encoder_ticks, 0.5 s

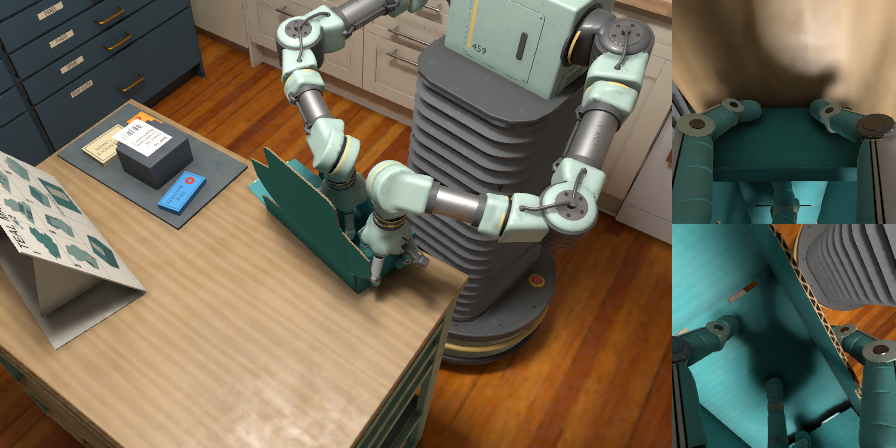R joints 84 14 -96 79 -121 112 95, 482 -54 23, -24 -9 -97, -42 91 2, 77, tips 0 -54 146, 34 24 146, -43 12 142. L joints 74 23 -77 87 -141 113 50, 534 90 29, -1 -6 -100, 90 43 -3, 55, tips 0 37 148, 30 -16 146, -31 -20 147. Torso joints 316. Base. Camera 1103 551 1031, -44 -46 -77, -71 70 -1
2999,2202,955,2952,672,3325,3124,77,0,-54,146,34,24,146,-43,12,142,2886,2310,1170,3037,446,3335,2619,55,0,37,148,30,-16,146,-31,-20,147,316,0,0,2048

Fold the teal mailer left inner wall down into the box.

2992,2192,941,2927,676,3333,3108,63,0,-54,146,22,20,143,-44,15,146,2889,2313,1176,3026,456,3331,2605,31,0,13,146,19,-11,147,-32,-18,147,315,0,0,2048
